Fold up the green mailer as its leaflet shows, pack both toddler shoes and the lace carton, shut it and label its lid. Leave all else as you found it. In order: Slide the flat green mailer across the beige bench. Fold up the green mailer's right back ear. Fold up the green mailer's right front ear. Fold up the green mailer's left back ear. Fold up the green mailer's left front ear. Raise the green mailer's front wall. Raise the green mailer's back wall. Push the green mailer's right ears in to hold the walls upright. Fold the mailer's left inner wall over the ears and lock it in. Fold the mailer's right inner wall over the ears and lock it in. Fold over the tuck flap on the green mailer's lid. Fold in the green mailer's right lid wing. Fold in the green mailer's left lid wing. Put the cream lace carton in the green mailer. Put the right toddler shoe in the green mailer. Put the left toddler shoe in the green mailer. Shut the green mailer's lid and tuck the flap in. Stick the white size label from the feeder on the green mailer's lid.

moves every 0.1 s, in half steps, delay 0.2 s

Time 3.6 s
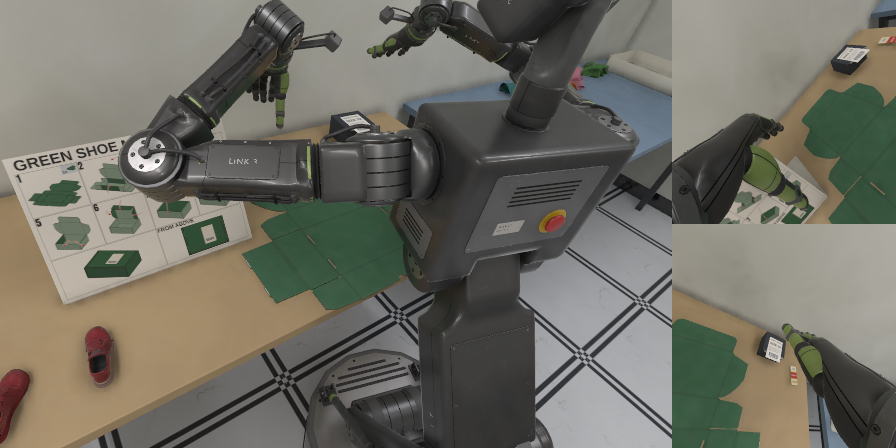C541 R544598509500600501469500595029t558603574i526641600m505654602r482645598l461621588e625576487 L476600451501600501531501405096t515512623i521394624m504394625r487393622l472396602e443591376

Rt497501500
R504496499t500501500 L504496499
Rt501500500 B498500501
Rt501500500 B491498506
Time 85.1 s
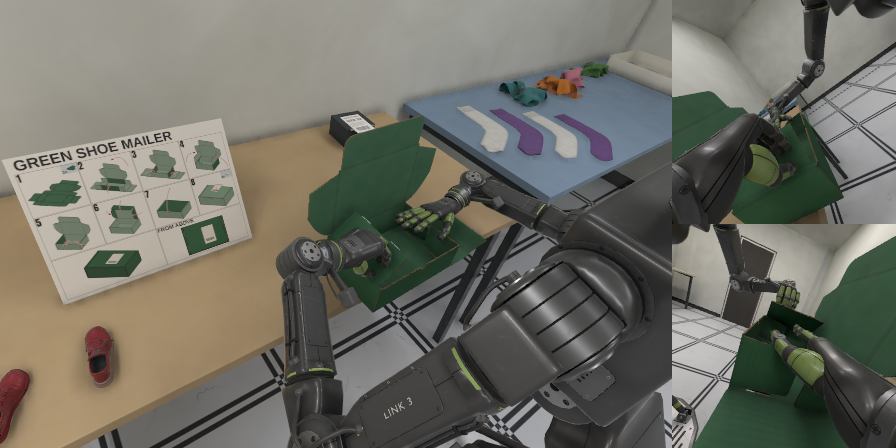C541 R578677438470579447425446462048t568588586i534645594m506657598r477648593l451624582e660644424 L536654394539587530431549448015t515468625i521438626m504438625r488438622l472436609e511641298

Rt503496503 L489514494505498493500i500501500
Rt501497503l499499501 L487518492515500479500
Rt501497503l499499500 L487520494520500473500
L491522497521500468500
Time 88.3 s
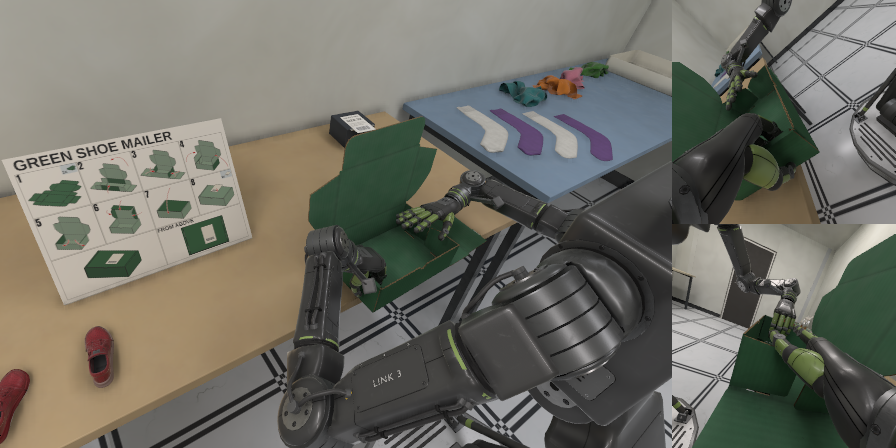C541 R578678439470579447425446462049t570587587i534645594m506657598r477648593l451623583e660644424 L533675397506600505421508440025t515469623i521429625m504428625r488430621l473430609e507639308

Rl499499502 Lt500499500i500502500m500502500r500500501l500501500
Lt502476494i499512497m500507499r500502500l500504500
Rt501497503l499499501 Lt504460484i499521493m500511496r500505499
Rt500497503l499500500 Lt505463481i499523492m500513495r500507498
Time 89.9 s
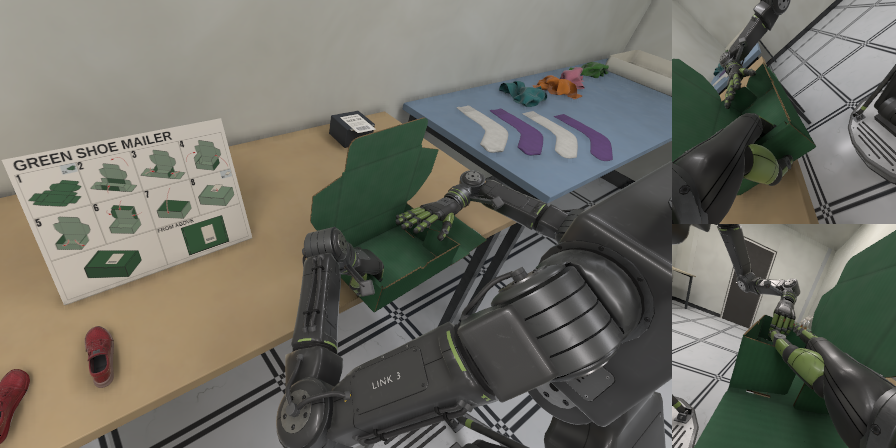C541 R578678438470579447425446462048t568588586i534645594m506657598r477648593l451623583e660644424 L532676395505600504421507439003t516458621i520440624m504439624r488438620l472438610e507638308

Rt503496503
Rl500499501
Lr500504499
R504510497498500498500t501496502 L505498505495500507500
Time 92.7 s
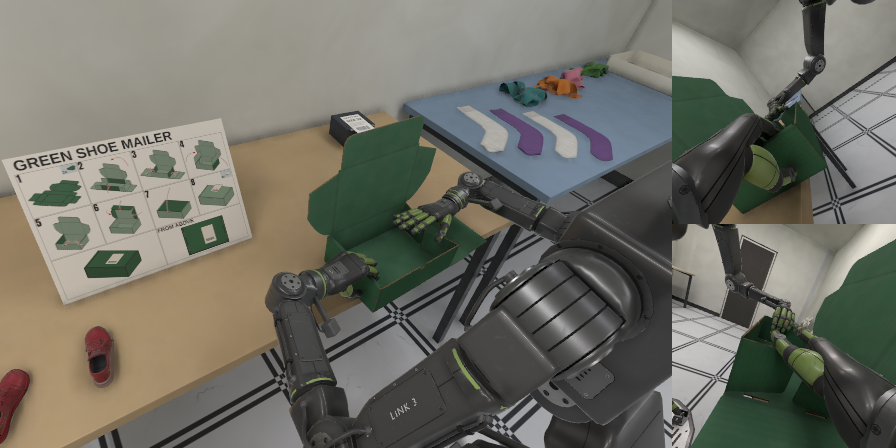C541 R575677437469580448425446461048t567588587i534645594m506657598r477648593l451625581e659645422 L532671396551577539439564454027t515475624i521432625m504432625r487432622l472428610e516645299

Rl499502494 L502528498505500491500l500504500
Rl499502495 L501526496501498494500i500501500
Rl499502495 L501522496499498496500t500496499i500503499r500505500l500503501
Lt500490498i500507499m500501500l500503501
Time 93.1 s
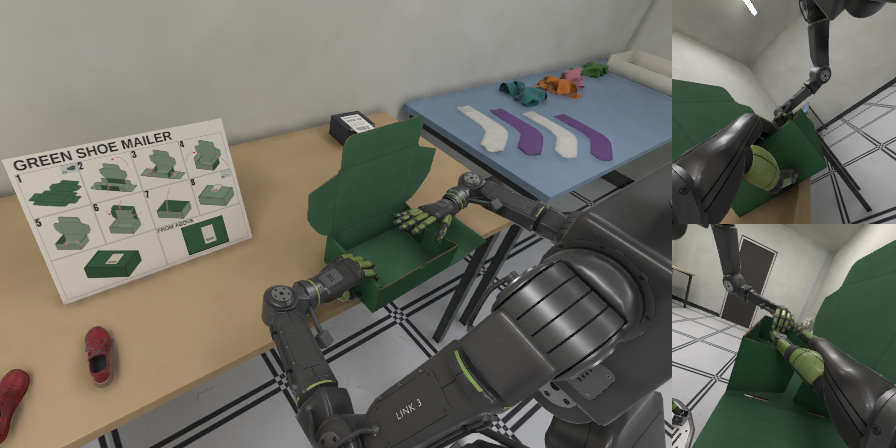C541 R576678437469580448425446461048t568589587i534645594m506657598r477648593l450626578e659645422 L532672396558569545444573460031t515477624i521429626m504432625r487432622l473423608e520648301

Rt501499500 Lt501484496i500511498m500503499
Lt502477494i499515497m500505499r501504499l500504501
Lt502476493r501505498l500504501
Rt502498500l500501496 Lt502478494l500503501
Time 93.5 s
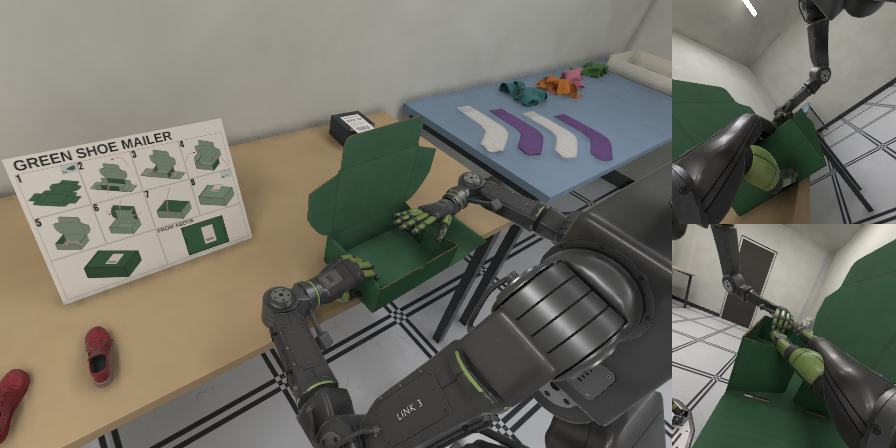C541 R576678437469580448425446462048t568589587i534645594m506657598r477648593l450627577e659645422 L532672396557569545444573460029t515475624i521428625m505434624r487434622l472419609e520648301

L504504497495498497500t501490498i500506500m500499500r500502500l500502500
L504484497496498499500t500501500i501499500m500498500r500499501l500501500
Rt502498501l500501497 L502464500493500505500t500503500i501496500m500495500r500496501l500499500
Rl500501497 L502450502486500516500t500505500i500493500m500494500r500494500l500495500
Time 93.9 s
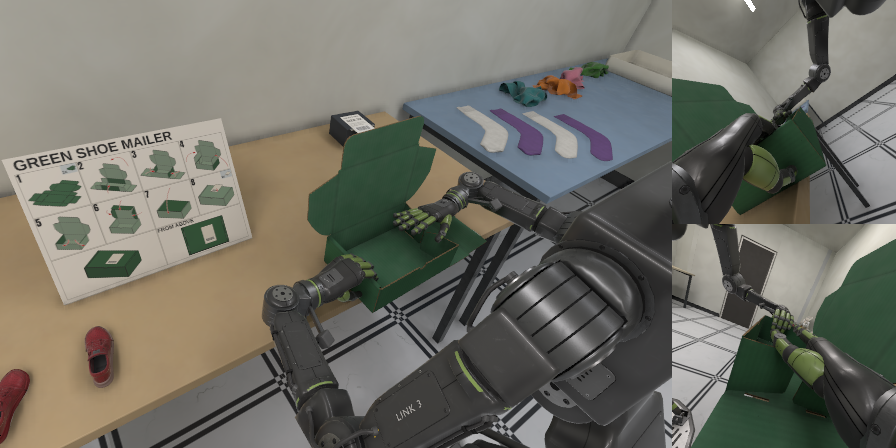C541 R575678437469580448425446462048t568588586i534645594m506657598r477648593l450627577e659645422 L532672396556571543443571458026t515474624i521431625m505436624r488436621l472418609e520648300

Rt501498502l500501497 L505444503482500525500t500513501i500487501m500484501r500485500l500490500
L507440503480500525500t500524501i500477501m500476502r500476500l500485497
L505442503482500525500t500531500i500473500m500468502r500465500l500484494
L502450502485500521500t500525498m500474500r500474500l500488494e457462511
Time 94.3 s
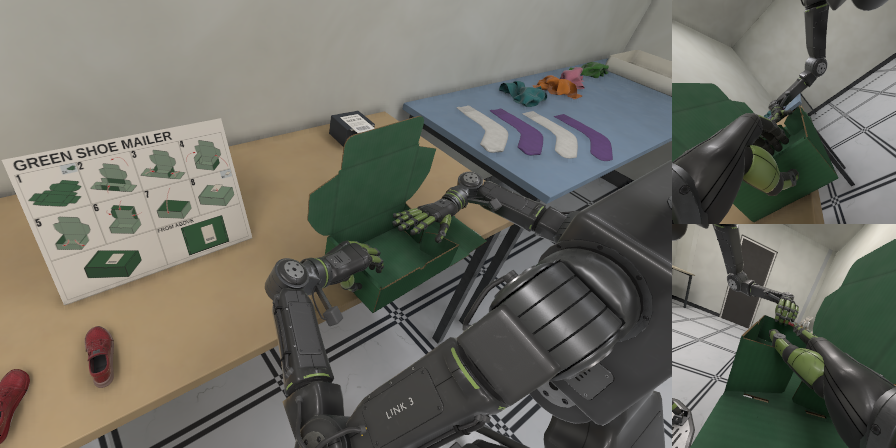C541 R575678436469580448425446461049t569588586i534645594m506657598r477648593l450627577e659645422 L532662396545582535434557450045t515483624i521421625m504425625r488425622l472411609e514643298

L502464500490500514500r500484499l500492496
Li500496499
Rt500499501 Ll500499500
Rl499501496 L500500500500500500500m500499500
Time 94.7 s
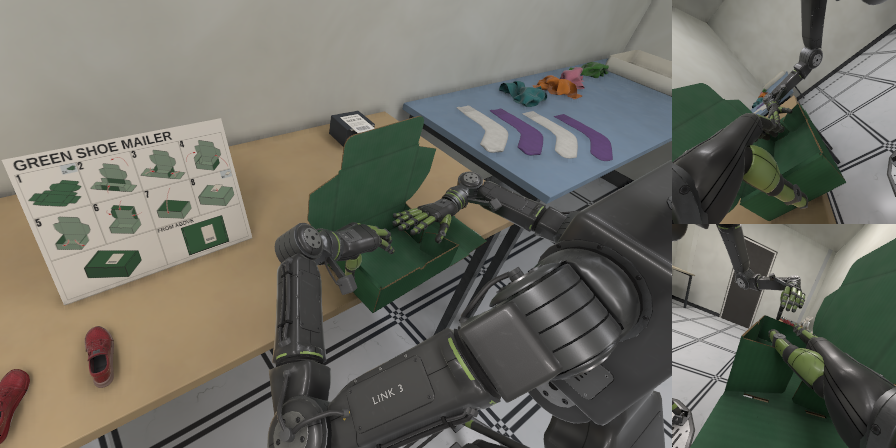C541 R575678437469580448425446461049t569587587i534645594m506657598r477648593l450627578e659645423 L532654396534591526428542445096t515511623i521397625m504395625r488394622l472396602e505635300

Rl499501496
Rt500499501l499501496 L502498500
hold
Rl499501497
L504496497
Rl500501497
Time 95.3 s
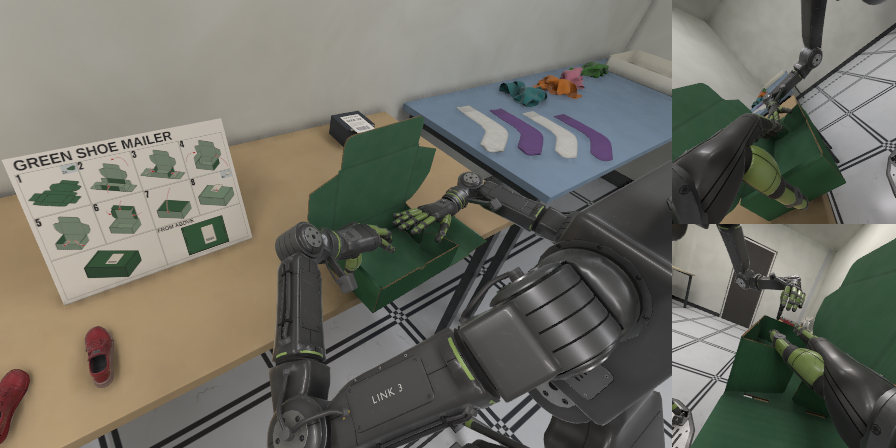C541 R575678437469580448425446461049t569588586i534645594m506657598r477648593l450627577e659645422 L532654396534591526428542445096t515512623i521394624m504394625r488393622l472397603e505635300

Rl500501496
hold
Rt500499502
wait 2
Rt501498501
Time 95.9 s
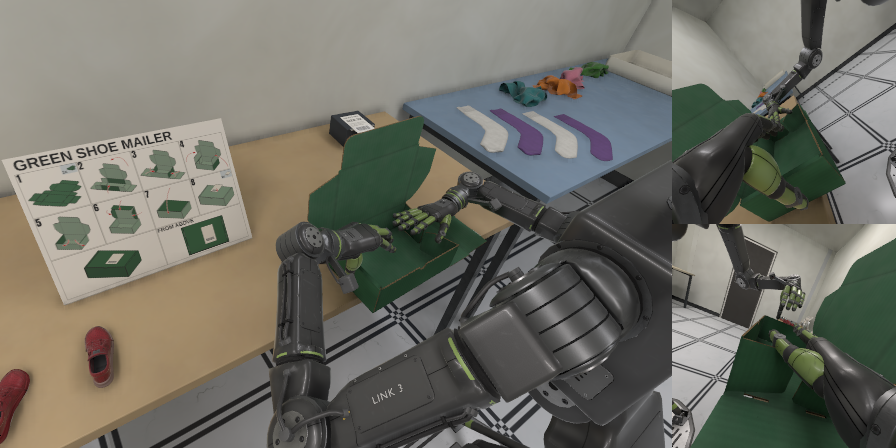C541 R575678436469580448425446461049t570587587i534645594m506657598r477648593l450626578e659645422 L533654396534591526428542445096t515512623i521394624m504394625r488393622l472397603e505635300

Rt499500500
hold
Rl500501496
Rl500501496
Rl500501496
Rl500501496
Rl500501496
Rl500501496
Rl499501496
Rt502498500
hold
Rl499501497
hold
Rt500499501l500501497
hold
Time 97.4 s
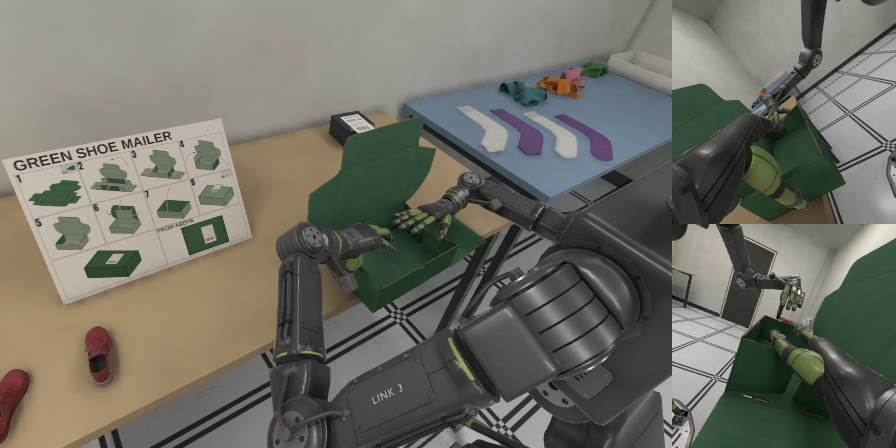C541 R575678436469580448425446461049t569588586i534645594m506657598r477648593l450627578e659645422 L533654396534591526428542445096t515512623i521394624m504394625r488393622l472397603e505635300

Rl500501496
hold
Rt500500501
hold
hold
Rt500499501
hold
hold
hold
Rl499501496
Rl499501496
hold
hold
hold
Rl500501496
hold
hold
Rt499500501
hold
Rl500501497
Rl500501497
Rl500501497
hold
hold
Rl499501496
Rt500499501l499501496
hold
Rl500501496
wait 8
Rl499501496
Rl499501496
hold
hold
hold
Rl500501496
Rt499500501
R502502498
R506478499502500498500 L508496511495492505500
R510444502503502495500 L516494526487484510500
R529428516513504492500t501500500l500499501 L524492537484476515500
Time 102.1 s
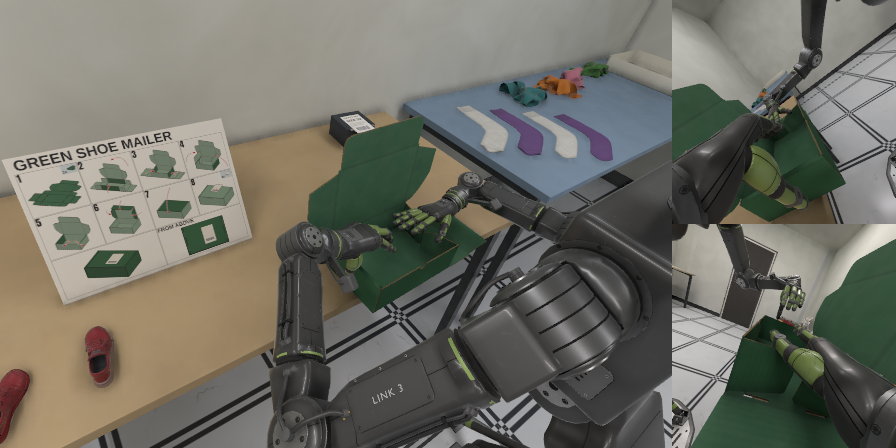C541 R575678436469580448425446461049t568588587i534645594m506657598r477648593l450627577e659645422 L533654396534591526428542445096t515512623i521394624m504394625r488393622l472397603e505635300

R553436526524506488500t501500499l501498504 L528492540480474517500
R566444532530506485500 L529492542480474517500
R568448534530506483500l500499501e568454522 L529492542480472517500
R566450534532508483500 L527494542480470517500
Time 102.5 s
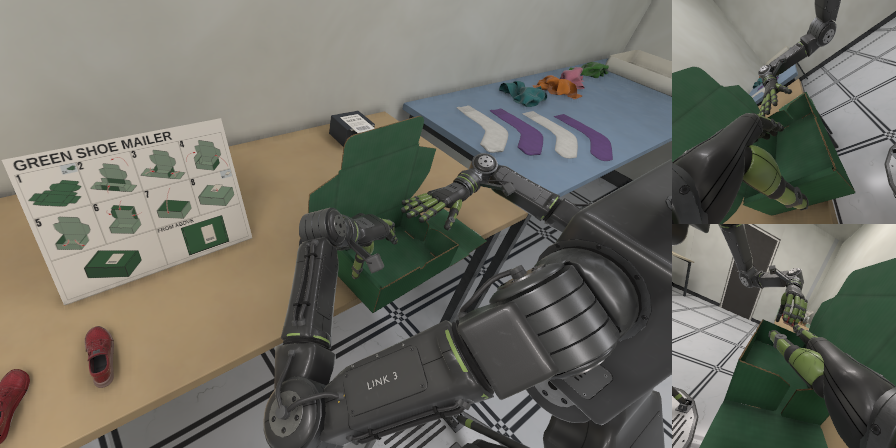C541 R581666440473586458421455458049t569588587i534645594m506657598r477648593l450625581e668641425 L536653403521596518434528430096t515512623i521394624m504394625r488393622l472397603e503634307

R564452533532508485500 L525494543480472517500
R557456530528506486500 L522494539482474515500
R551462527524506488500 L519494533486478512500
R533474517517504491500 L513494520491486509500
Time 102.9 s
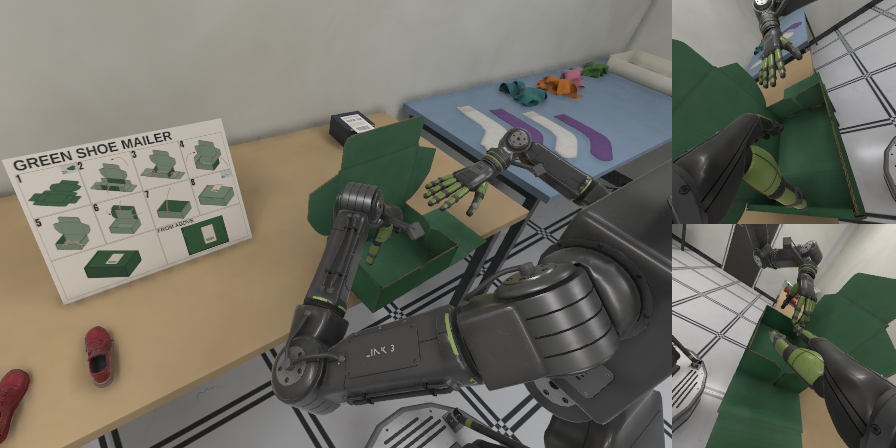C541 R596655449482597481414475455049t569588587i534645594m506657598r477648593l450624582e683631429 L541653412506600506448508415096t515512623i521394624m504394625r488393622l472397603e504634323

R513488504 L505496505497494505500
hold
hold
hold
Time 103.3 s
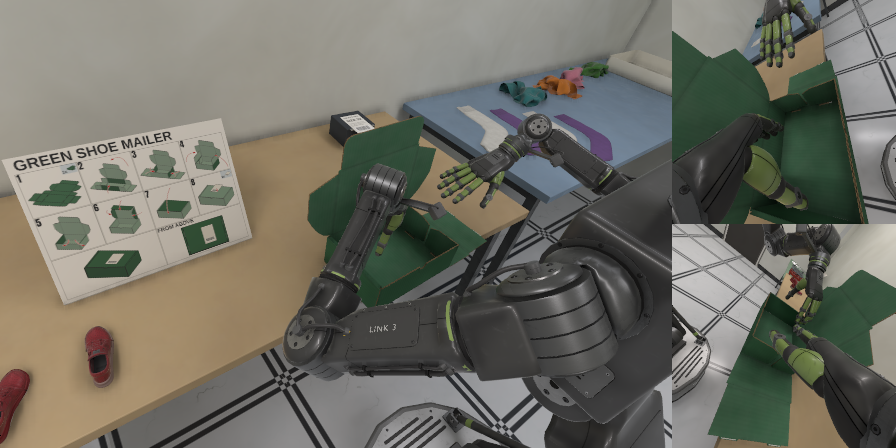C541 R604650454488599494412486455049t569588587i534645594m506657598r477648593l450624582e689626430 L544652417499600498458498409096t515512623i521394624m504394625r488393622l472397603e506634333

hold
hold
L499500496
hold
hold
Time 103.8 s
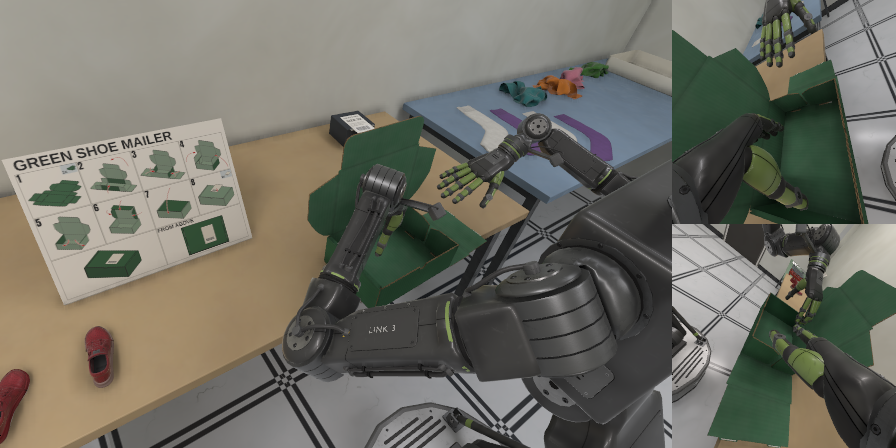C541 R604650454488599494412486455049t569588587i534645594m506657598r477648593l450624582e689626430 L544652417499600499458498409096t515512623i521394624m504394625r488393622l472397603e506634333

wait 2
Rt502497502i499499501
Rt506479514i496491511m500493508r501498503l501500501
Rt495445532i491479520m499478519r504489512l504498504
Rt463418536i489470523m498464524r507475522l510493510
